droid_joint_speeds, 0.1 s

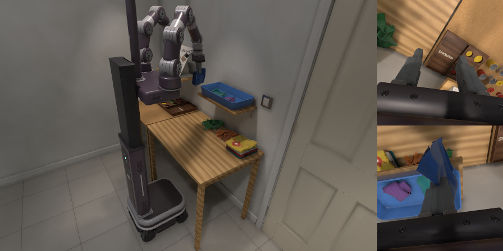R joints -34 16 26 89 -6 43 38, 432 40 526, 14 0 -99, 0 100 0, 4. L joints 23 9 37 101 1 33 -3, 378 322 456, -1 -1 -100, -34 94 0, 57. Torso joints 987. Base. Camera -482 -1194 951, 48 72 -50, 84 -55 2

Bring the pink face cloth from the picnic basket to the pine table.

[0.00, -0.04, 0.01, 0.04, 0.00, -0.02, 0.01, 0.94, 0.00, -0.04, 0.01, 0.04, 0.00, -0.01, 0.01, 0.39, 0.000, 0.045, -0.001, 0.00]
